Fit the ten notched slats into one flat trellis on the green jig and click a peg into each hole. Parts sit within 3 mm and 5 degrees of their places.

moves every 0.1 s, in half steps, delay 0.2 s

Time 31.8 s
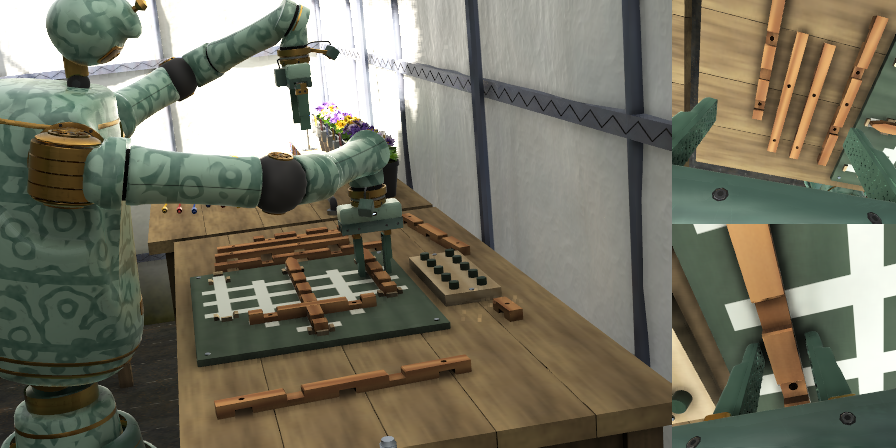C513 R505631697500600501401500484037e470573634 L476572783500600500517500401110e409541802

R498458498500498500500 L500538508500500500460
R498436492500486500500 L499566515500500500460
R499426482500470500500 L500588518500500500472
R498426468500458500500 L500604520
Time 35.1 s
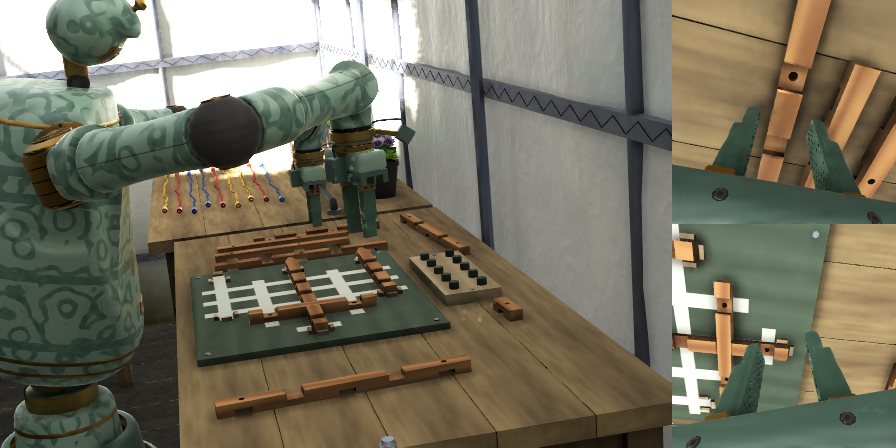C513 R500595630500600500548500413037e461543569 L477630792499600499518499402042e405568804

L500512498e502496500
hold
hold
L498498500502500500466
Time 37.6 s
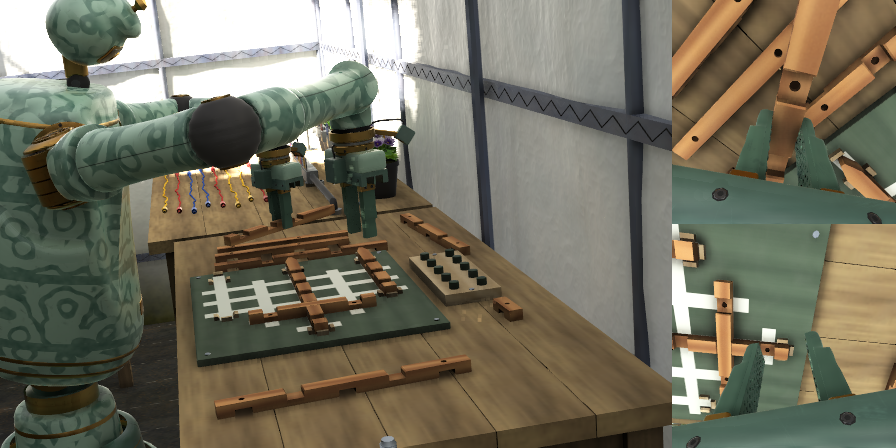C513 R500595630500600500548500412037e461543569 L460618746501600499573499432021e411561802

L467500413500456500500
L467500413498456500500
L466500411498456500500
L466500411498456500500
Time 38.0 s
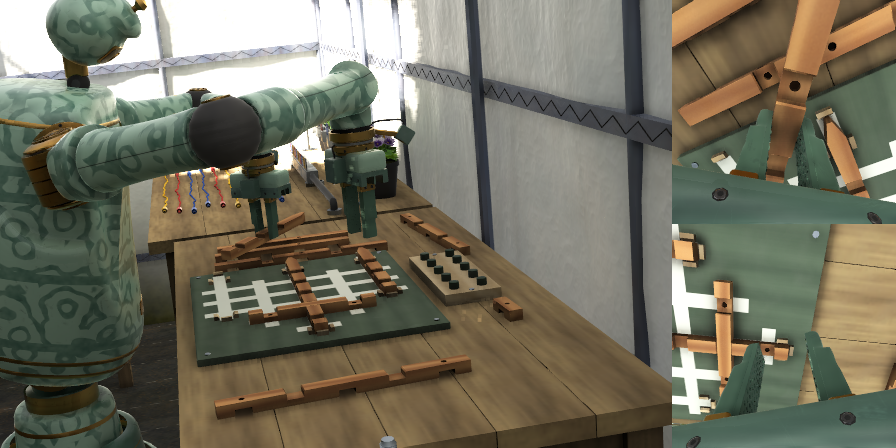C513 R500595630500600500548500412037e461543569 L453618728501600500591500458021e423558795

L466500411498458500500
L466500409498460500500
L463500405500460500500
L463504405500464500500
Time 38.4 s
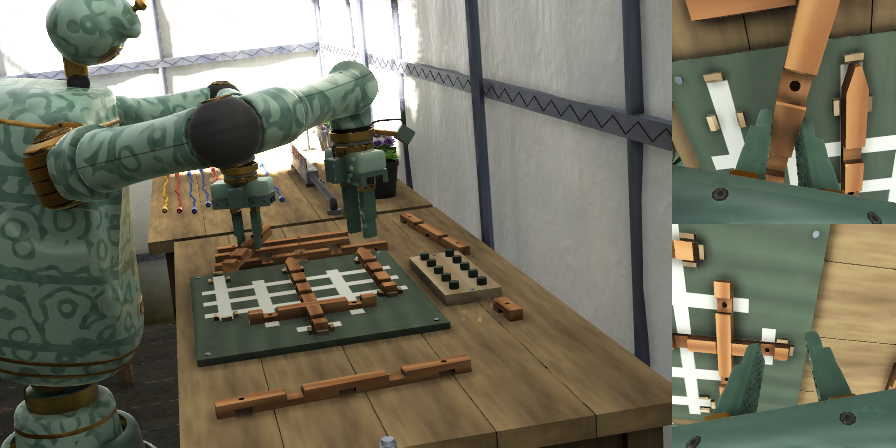C513 R500595630500600500548500412037e461543569 L446618710500600500599500488021e438554782

L465508407498468500500
L470514420498474500500
L475518436498480500500
L483522456498488498500
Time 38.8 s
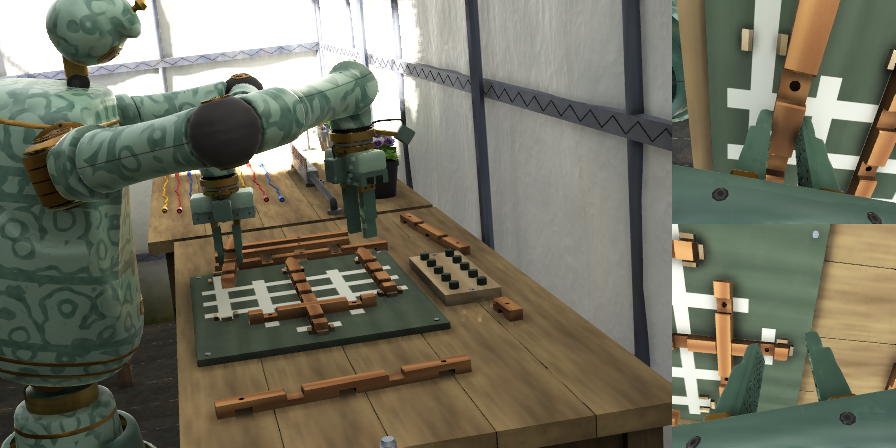C513 R500595630500600500548500412037e461543569 L438620691500600501599500511021e450551761

L491524473e509528474
L496516491498498500500
hold
hold
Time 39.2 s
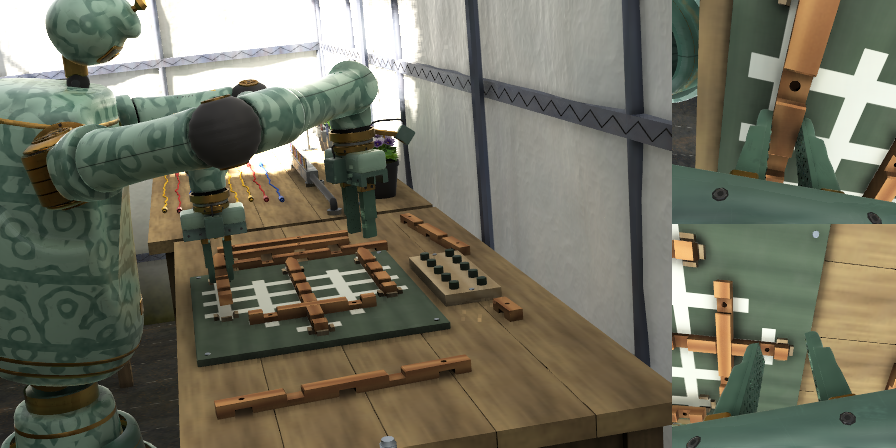C513 R500595630500600500548500412037e461543569 L436625684500600500599500516021e452555754

hold
L496506499
L494514499
L494516499498502502500
L496516501
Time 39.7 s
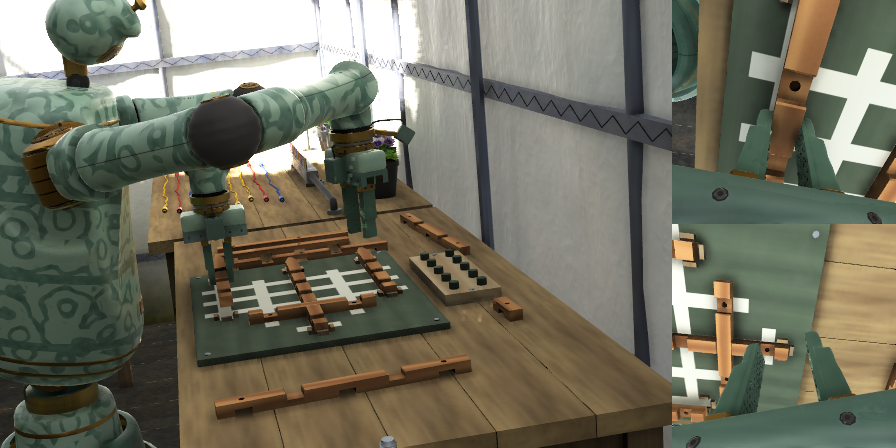C513 R500595630500600500548500412037e461543569 L435626684500600500599500517021e452556754

L498516502500500500500
L500516500
L500514500
L500512500
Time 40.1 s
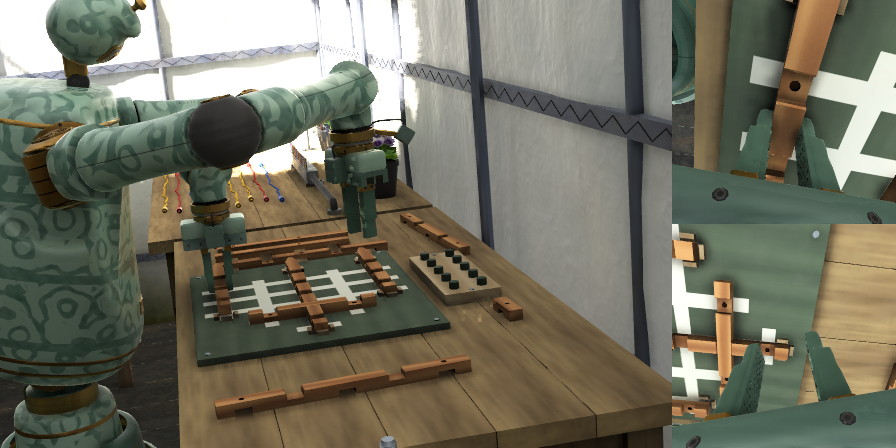C513 R500595630500600500548500412037e461543569 L435629685499600499599501516021e452559754

hold
hold
hold
L500504498
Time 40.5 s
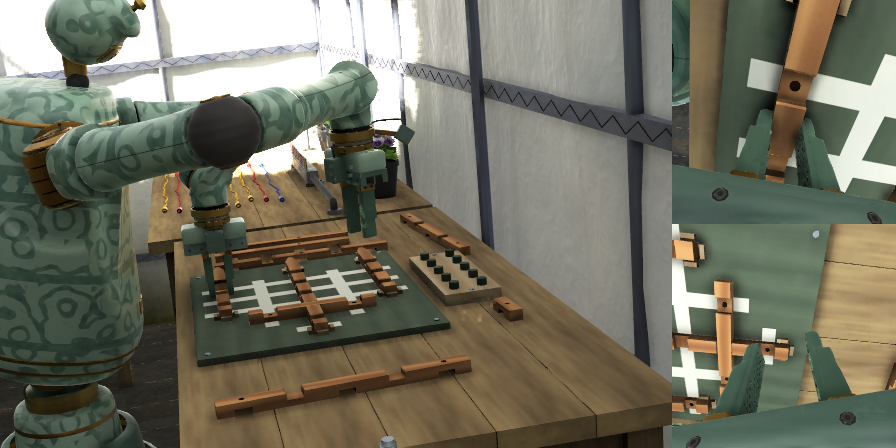C513 R500595630500600500548500412037e461543569 L435631685499600500599501516021e452560754

L500502498500500500516
hold
hold
L498498500
hold
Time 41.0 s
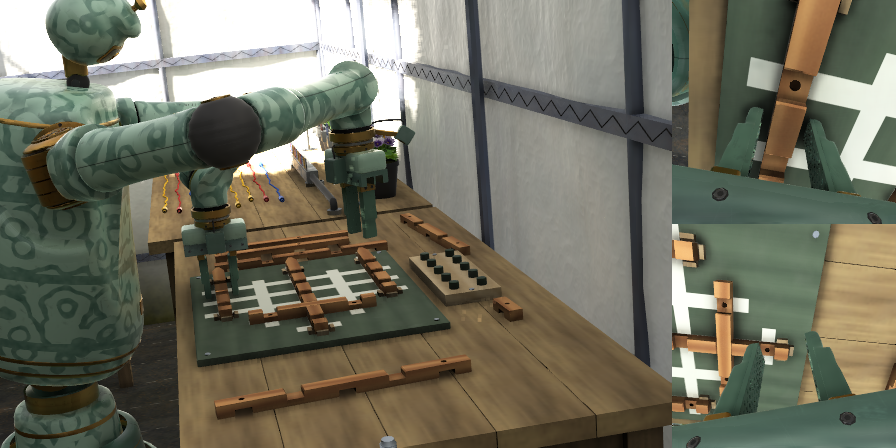C513 R500596630500600500548500412037e461543569 L435631684499600500599501516037e452560754

hold
hold
L500480500
L501460504500498500500
L509442517500488498500
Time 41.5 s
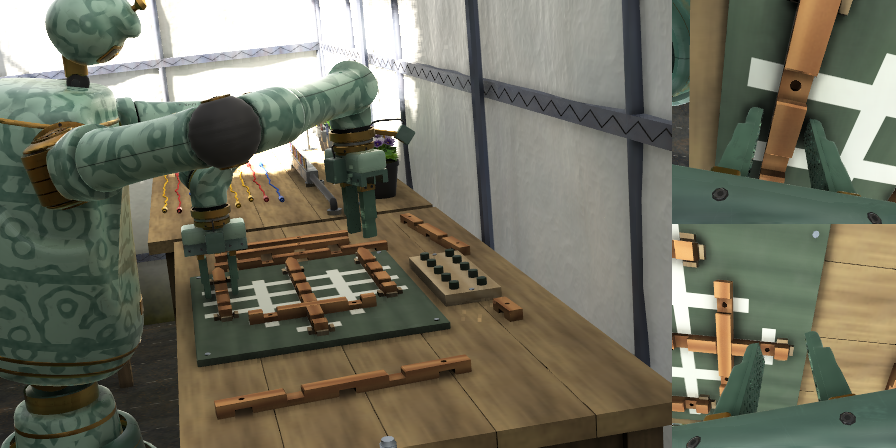C513 R500595630500600500548500412037e461543569 L435631684499600500599501516037e452559754

L521438535500476500505
L535450552500462500500
L543466565500454500500
L546482568500450500500e462488575
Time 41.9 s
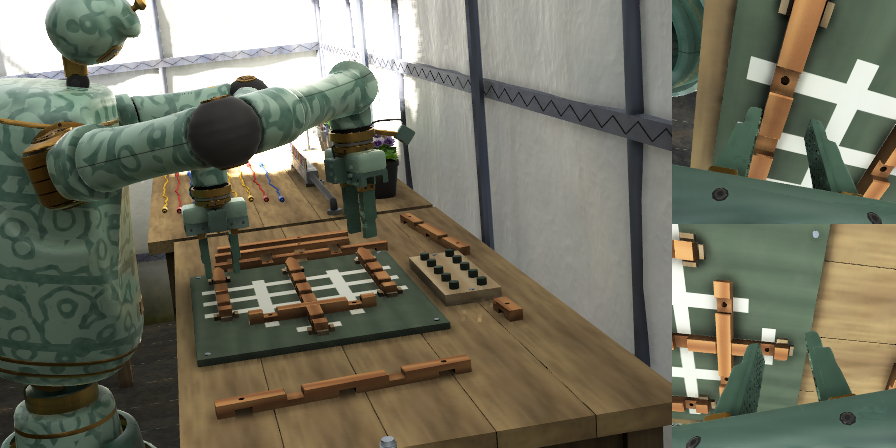C513 R500595630500600500548500412037e461543569 L438619689499600500596501528042e449548762

L544492569500448500500
L544498567500446500500
L543500565500444500500
L541500563502444500500
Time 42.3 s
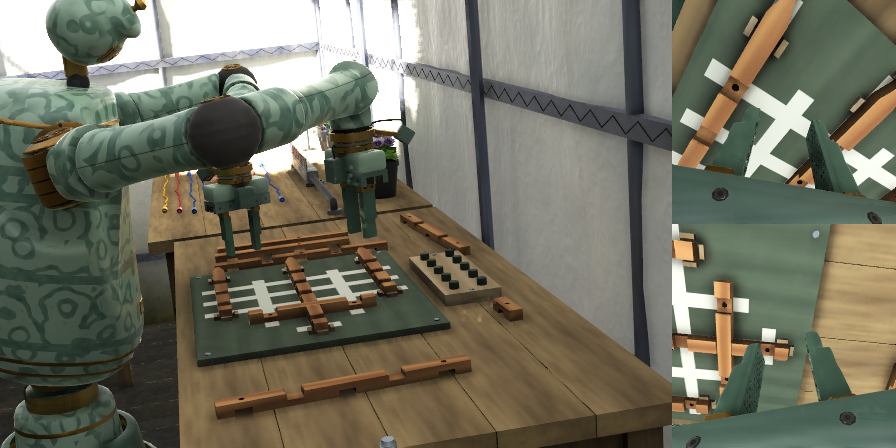C513 R500595630500600500548500412037e461543569 L448616704500600499580501560042e440546777

L541500563502444500500
L541500563502446500500
L541500563500446498500
L543500565500446498500
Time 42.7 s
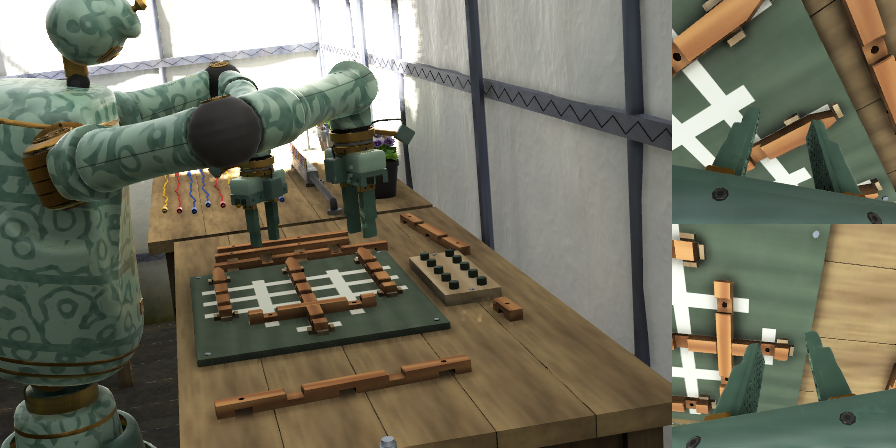C513 R500595630500600500548500412037e461543569 L457616717500600499549501587042e433545785

L544500567502446500500
L544504567502448500500
L546508566500454500500
L541514561500462500500
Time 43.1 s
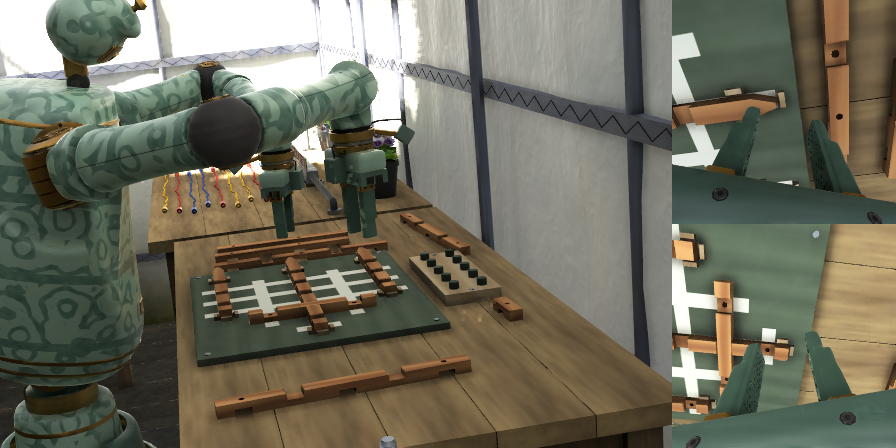C513 R500595630500600500548500412037e461543569 L467616731500600500512500599042e427545791

L533520553502470500500
L523524536502482498500
L514524520502490498500
L504516509
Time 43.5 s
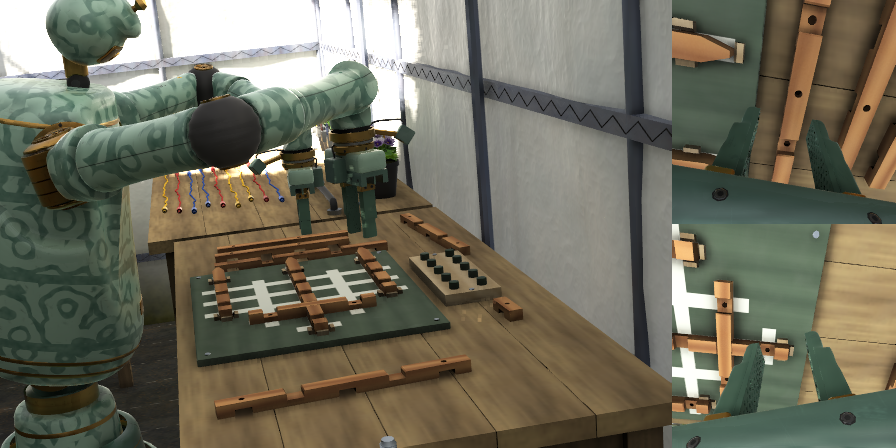C513 R500595630500600500548500412037e461543569 L475620743500600500486500599042e425547793

L500504502500500500500
hold
hold
L502516500
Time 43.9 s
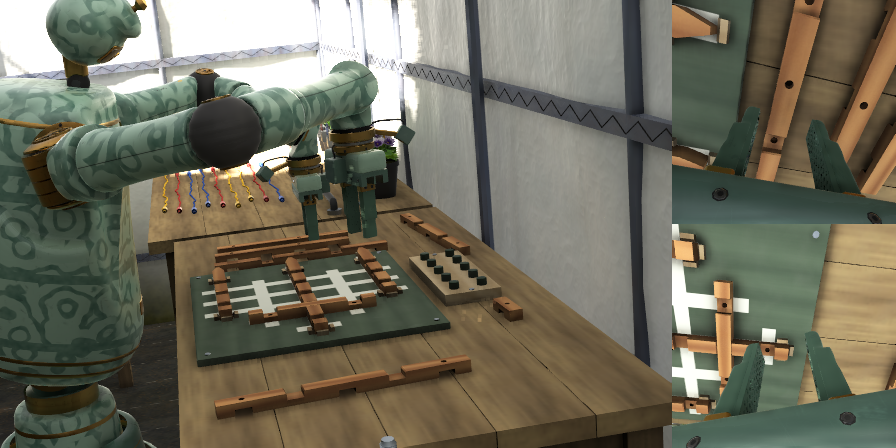C513 R500595630500600500548500412037e461543569 L476623744500600500483500599042e425549793

L504532499
L502542500
L502540500502500500492
L500532500
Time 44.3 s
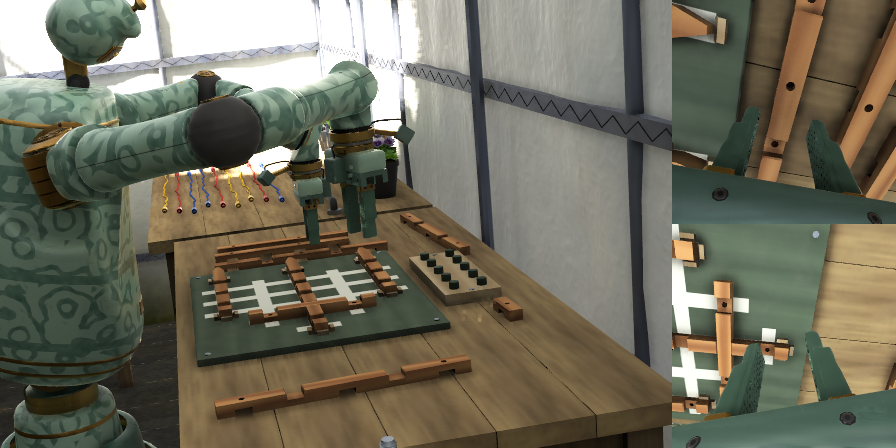C513 R500595630500600500548500412037e461543569 L477627744500600500484500599042e426552793

L500522500500500500500
L498512500
L498504500
hold
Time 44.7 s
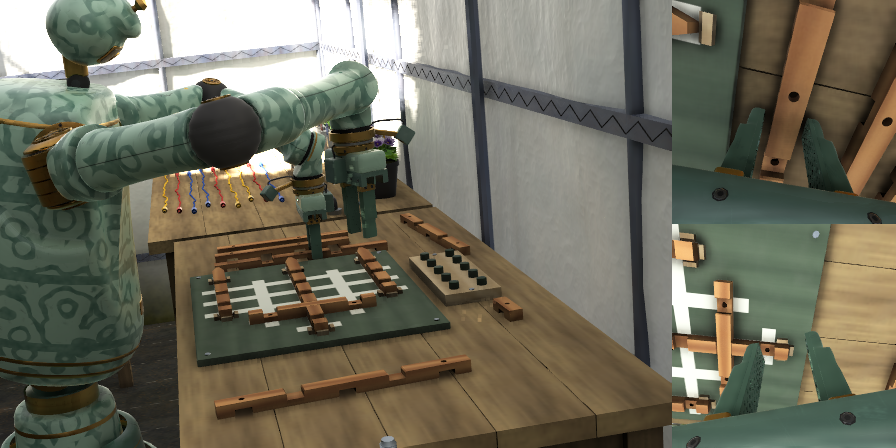C513 R500595630500600500548500412037e461543569 L477633744500600501484499599034e427554792

L500498500500500500466
hold
hold
hold
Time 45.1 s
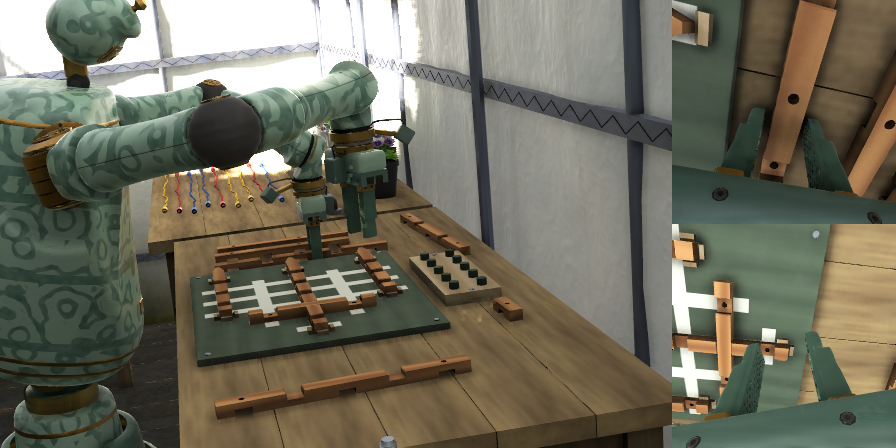C513 R500595630500600500548500412037e461543569 L477634744500600501484499599021e427554792

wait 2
L498478500
L495456497
L484430489500494500500
L465420476500488500500
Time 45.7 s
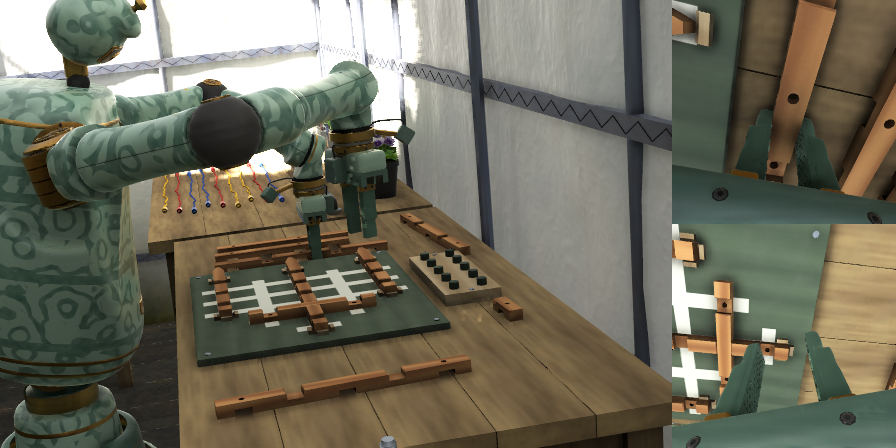C513 R500595630500600500548500412037e461543569 L477631744500600501484499599021e426552793

L441438459500478500500
L420468444500472500500
L417494443498472500500
L431506450498478500500
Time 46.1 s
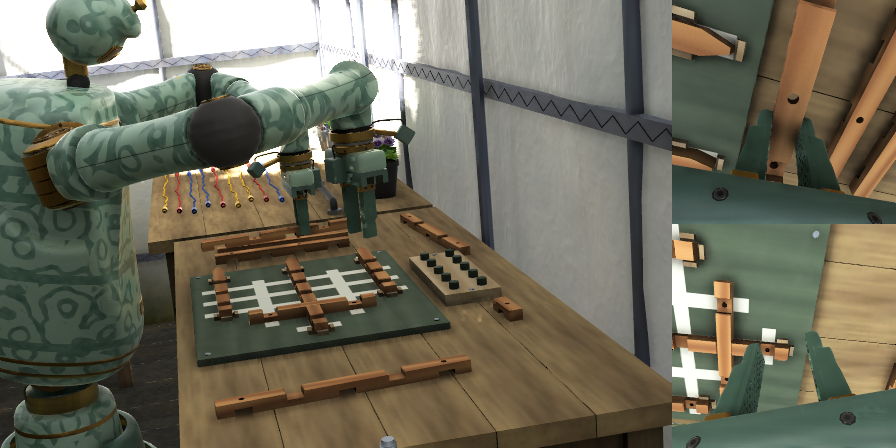C513 R500595630500600500548500412037e461543569 L468618738500600501472499596021e424544794

L450516465498486500500
L469520479498492500500
L486514491
L495506497
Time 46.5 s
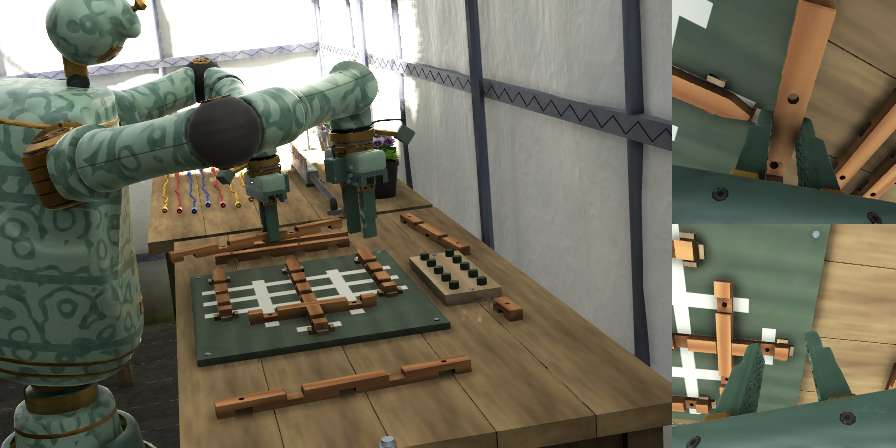C513 R500595630500600500548500412037e461543569 L455620729500600500459500591021e425544793

hold
hold
B500499499
B503494490
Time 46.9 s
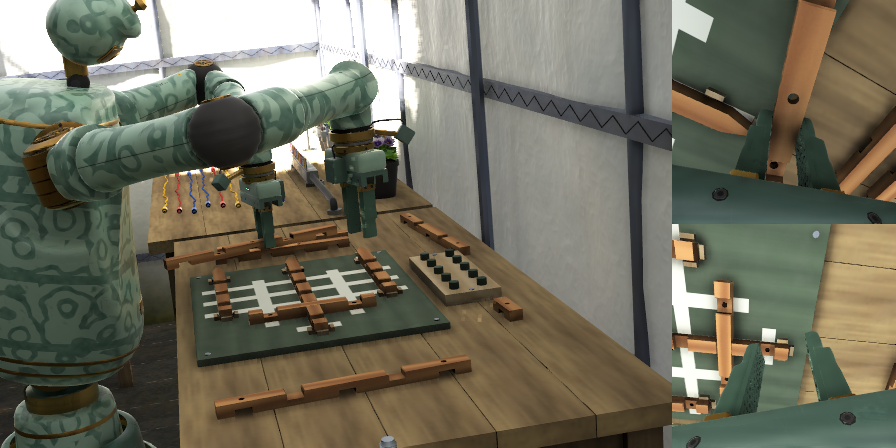C513 R500595630500600500548500412037e461543569 L454621729500600500459500591021e425544792

B508485473
B512476455
L503498493502500502500 B515468442
B516465437
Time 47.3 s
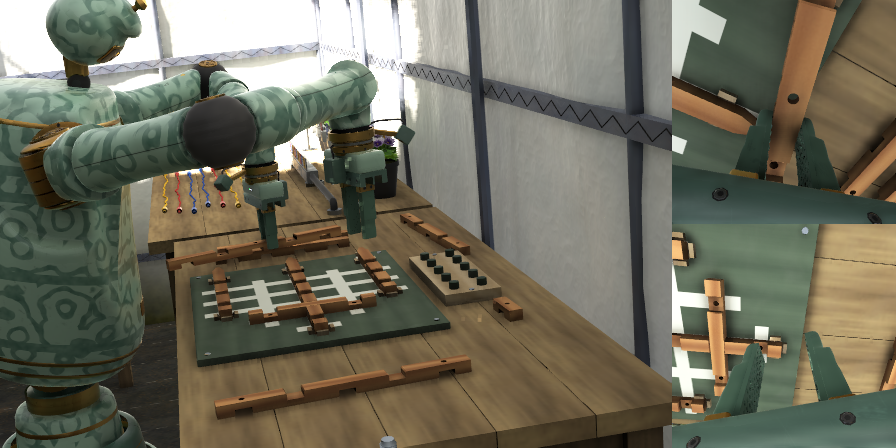C513 R500595620500600499544499410037e457543558 L459621721500600499463501593021e437544783

B515467440
B512473451
B509482467
R497496505500500500500
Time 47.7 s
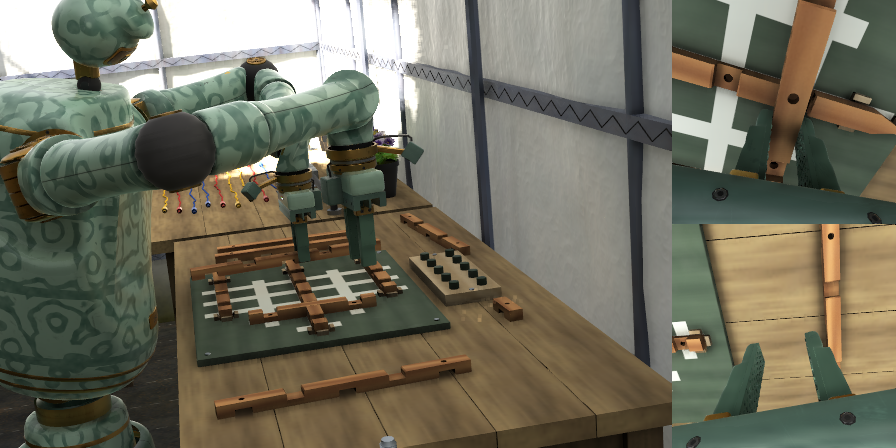C513 R499596583500600500528500404037e445543531 L476621690500600501480499598021e464544756

hold
hold
hold
hold
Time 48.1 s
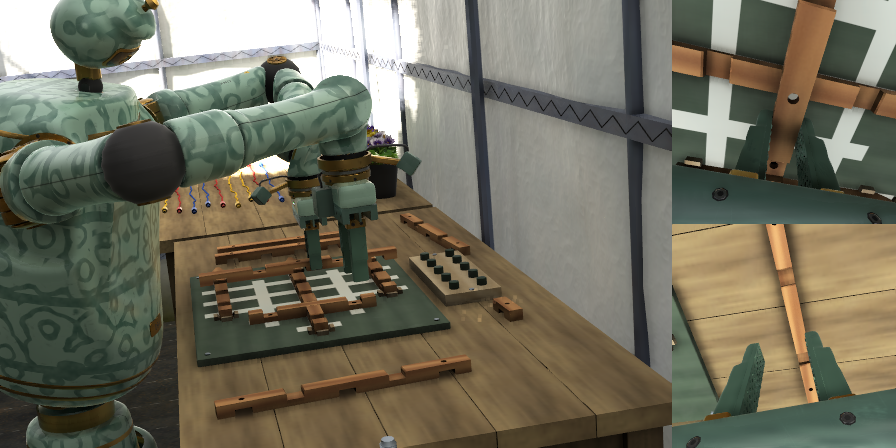C513 R497595575500600500524500403037e443543527 L478621683500600500484500599021e467544752

hold
hold
hold
hold
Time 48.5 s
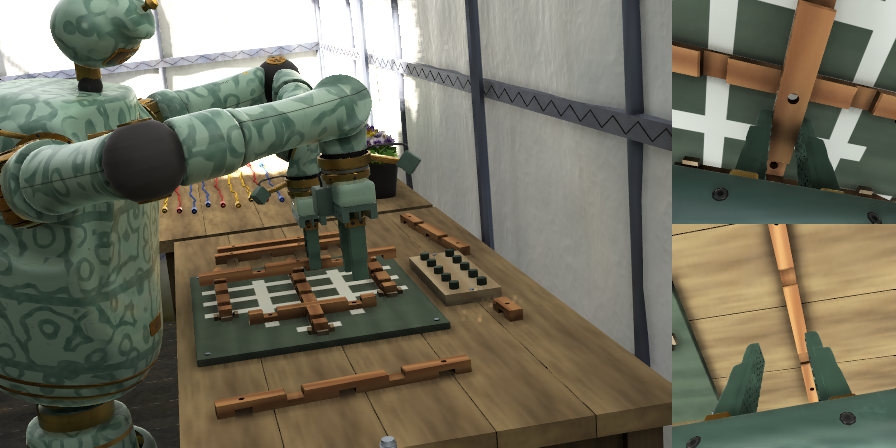C513 R497595575500600500524500403037e443543527 L478621683500600500484500599021e467544752

L500500500
L500510502
L502520502
L502524502
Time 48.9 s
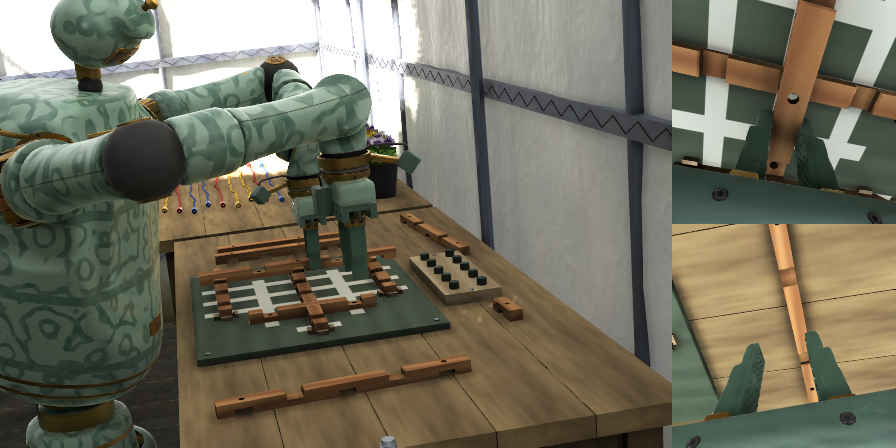C513 R497595575500600500524500403037e443543527 L478621683500600500484500599021e467544752

L500524500
L498520500
L498518500
L500516500
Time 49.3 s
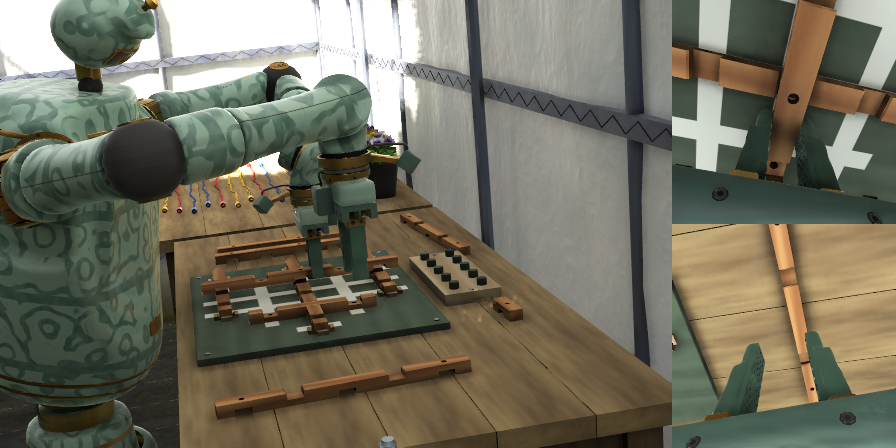C513 R497595575500600500524500403037e443543527 L479627683500600500484500599021e468548751

L500514500
L498514500
L498512500
L500508500
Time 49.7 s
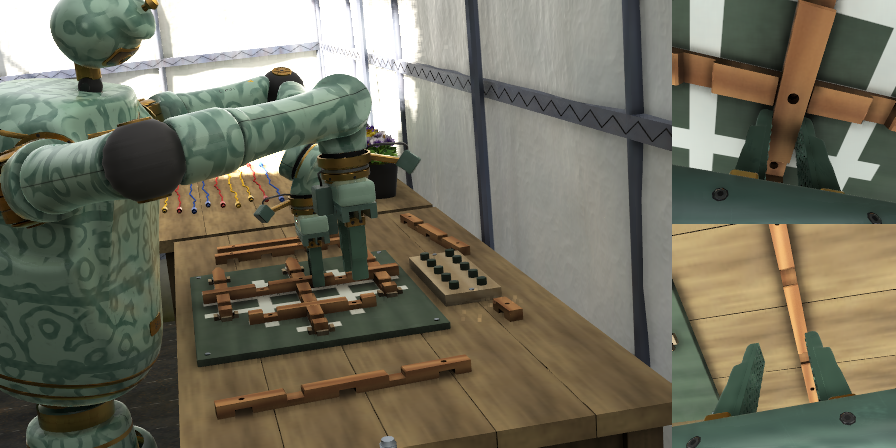C513 R497595575500600500524500403037e443543527 L479630683500600500484500599021e468550751

hold
hold
L500504500
L500500500500500500516
hold
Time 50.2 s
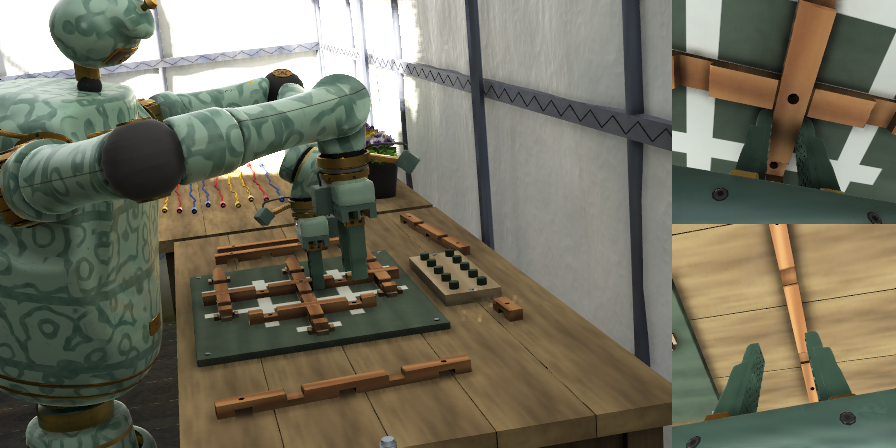C513 R497595575500600500524500403037e443543527 L479631683500600500484500599021e468550751

hold
L498498500
hold
hold
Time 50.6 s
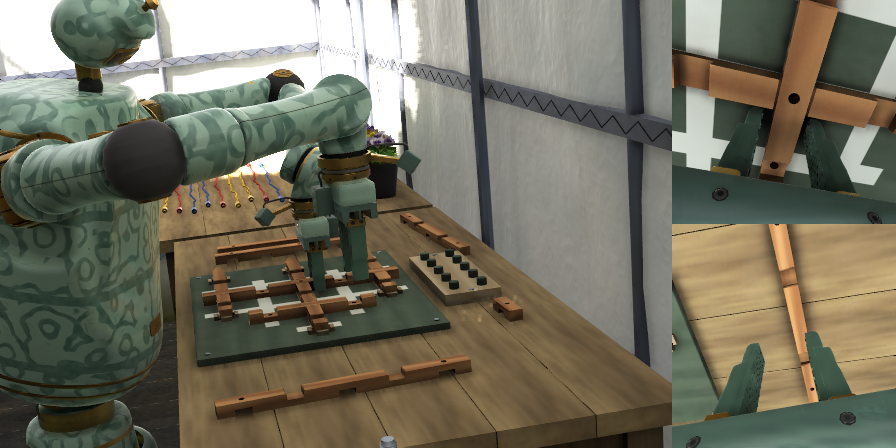C513 R497595575500600500524500403037e443543527 L479631683500600500484500599037e469550751

L500480500
L503458504500502500500
L514440520500510500500
L528434539500518500505
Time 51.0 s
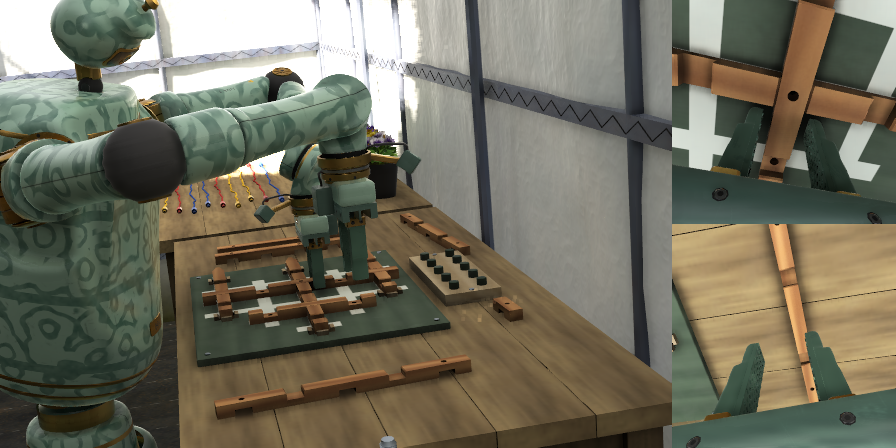C513 R497595575500600500524500403037e443543527 L479627683500600500484500599037e468548751

L544448561500528500500
L557468574500536500500
L562486579502542500500
L562494579502544500500
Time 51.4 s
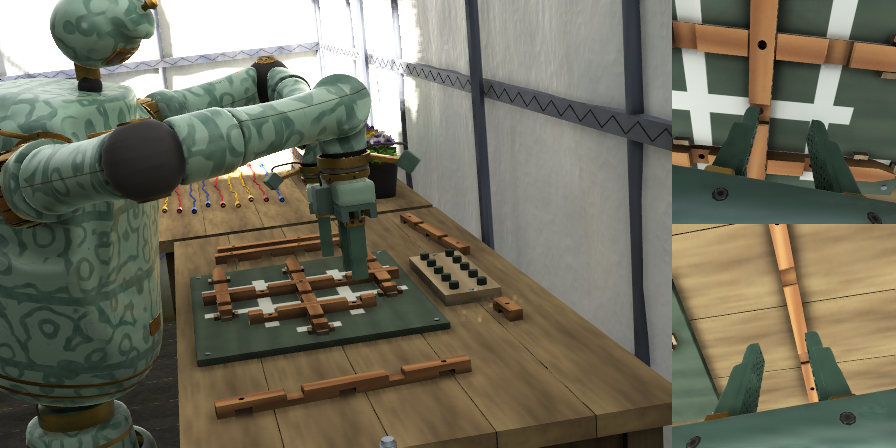C513 R497595575500600500524500403037e443543527 L488616695500600499503501600042e460545760

L560498578502546500500
L558500576502546500500
L557500574502548500500
L557502574502548500500
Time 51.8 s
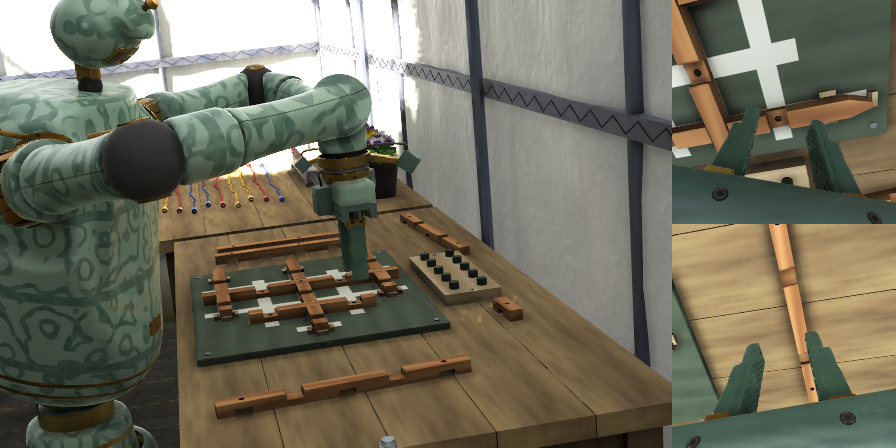C513 R497595575500600500524500403037e443543527 L501615711500600500535500594042e454548766

L557502572502548500500
L557500574502548500500
L559500574500548500500
L559500574500548500500
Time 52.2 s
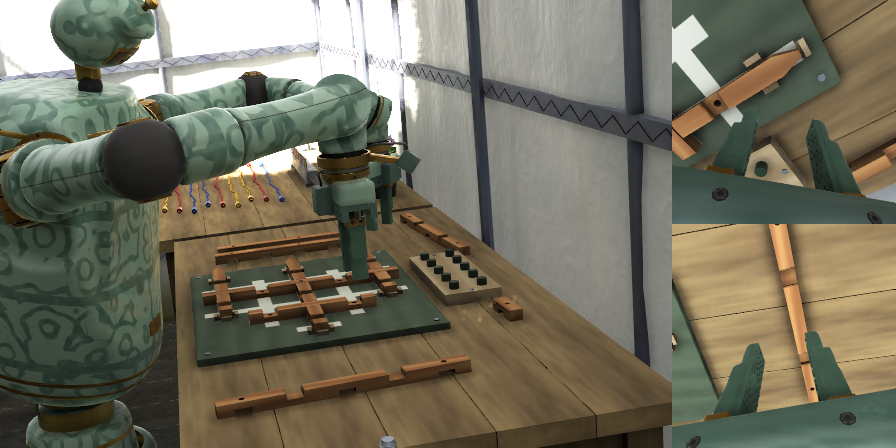C513 R497595575500600500524500403037e443543527 L513616726499600500565500576042e453551767

L560500576502548498500
L562500576502546498500
L562504578502542500500
L564508577502538500500
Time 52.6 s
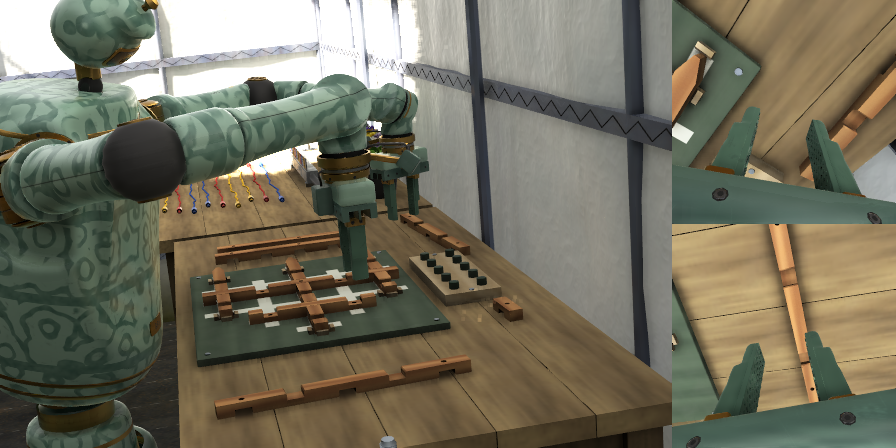C513 R497595575500600500524500403037e443543527 L526616742499600499586501550042e456554765

L559514570502530498500
L548520558502522498500
L532524539502514498500
L518526521502508498500
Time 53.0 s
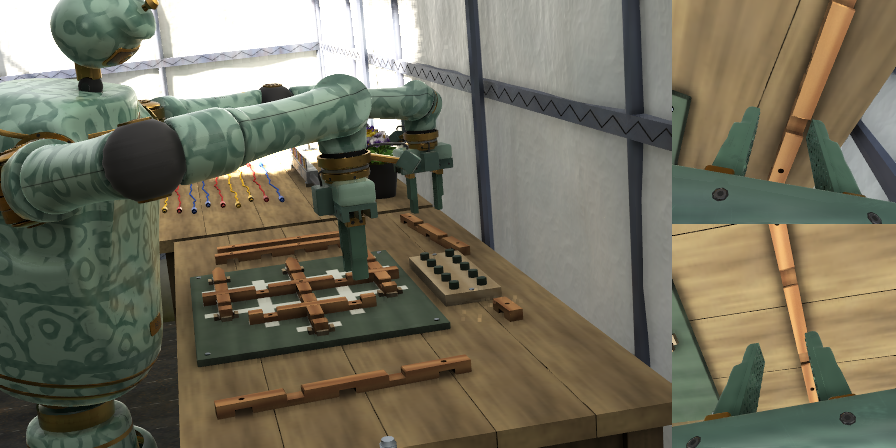C513 R497595575500600500524500403037e443543527 L537619757499600499595501530042e465558756

L507516507
L502506502
L500500500502500500500
hold
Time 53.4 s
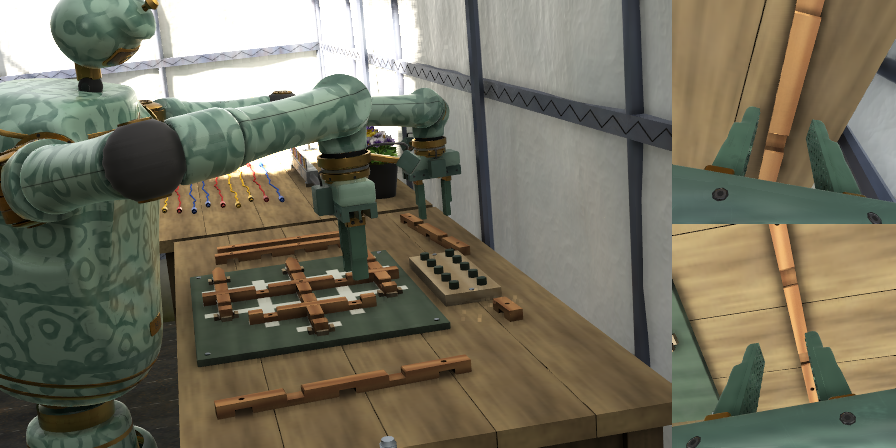C513 R497595575500600500524500403037e443543527 L540623759500600499596500527042e467560752

L500502498
L502514498
L502530498502498498500
L502542498
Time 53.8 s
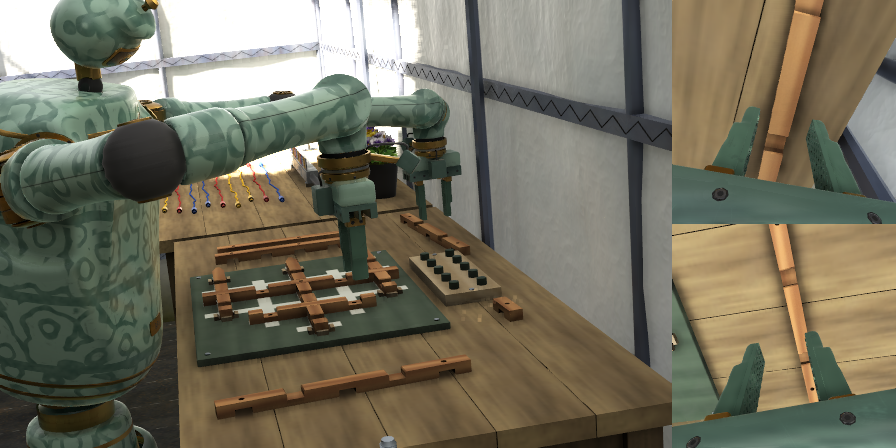C513 R497595575500600500524500403037e443543527 L540624759500600500596500527042e468561752

L500542500502500500492
L500534500500500500500
L498524500
L498512498
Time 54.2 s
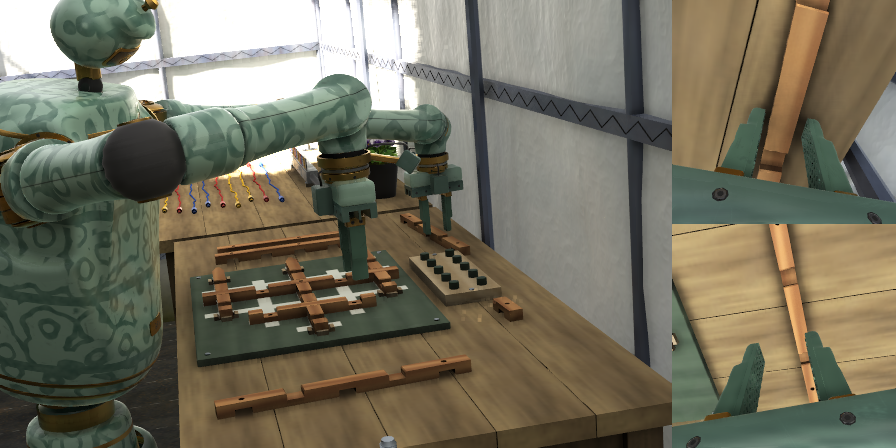C513 R497595575500600500524500403037e443543527 L540632759500600501596499527034e469565750

hold
L500498500
L500498500500500500466
hold
hold
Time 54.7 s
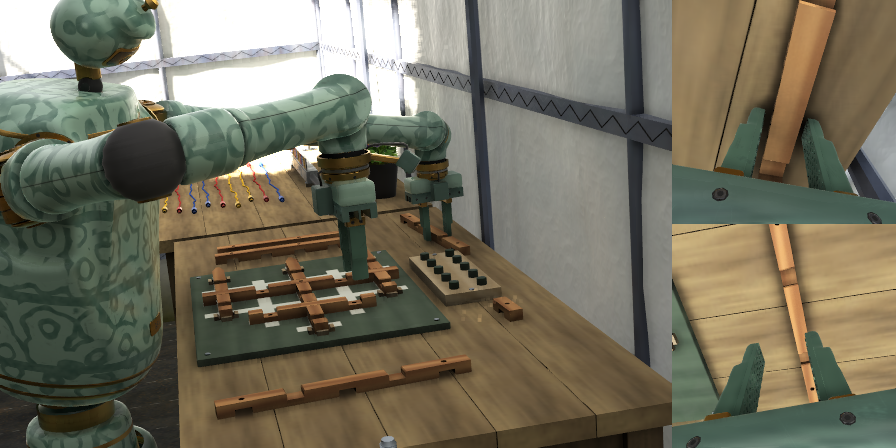C513 R497595575500600500524500403037e443543527 L540634759500600501596499527034e469566750

hold
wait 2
L498480500e497482507
L498460498
L488438490500494500500
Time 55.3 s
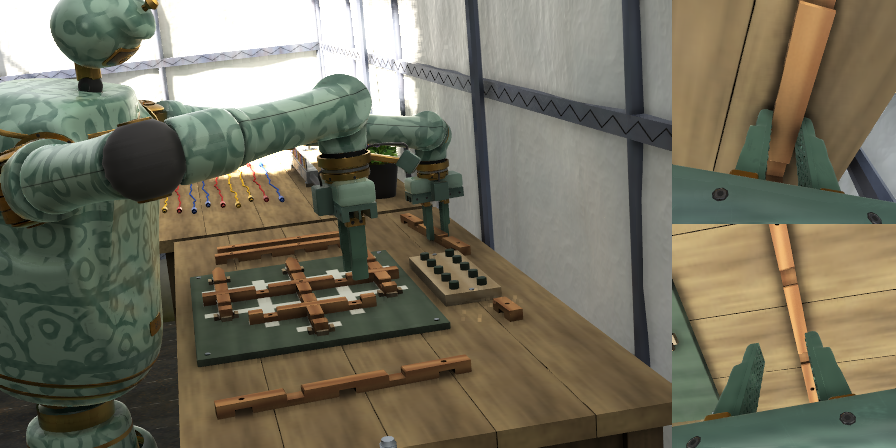C513 R497595575500600500524500403037e443543527 L540634759500600501596500527021e469565750

L473428479500488500500
L453438460500476500500
L436460443500466500500
L428482435498460500500
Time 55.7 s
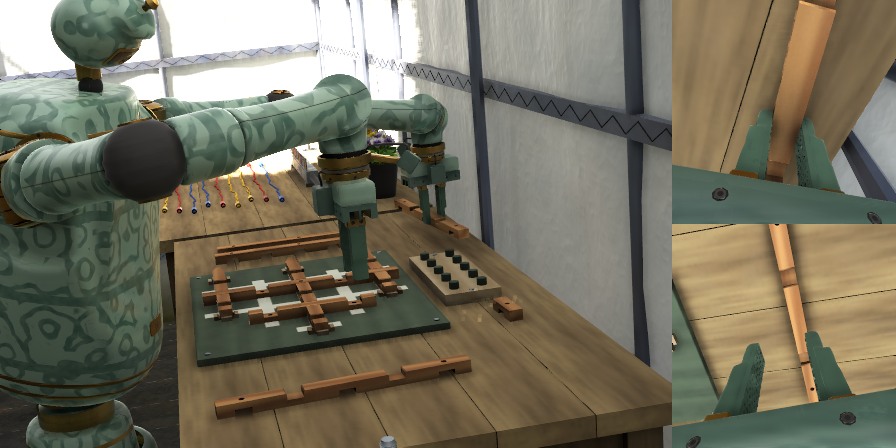C513 R497595575500600500524500403037e443543527 L537621756501600501594499533021e462557759

L428492435498458500500
L430498436498454502500
L431500438498452502500
L433500440498452500500
